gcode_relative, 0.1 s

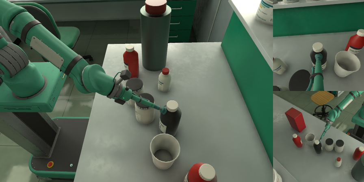R 729 -185 163, 80 1 -59, 6 -100 7, 0. Camera 668 -566 746, -7 63 -77, 100 5 -5

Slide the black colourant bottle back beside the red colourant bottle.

G91 G1 X8.7 Y-6.7 Z1.1
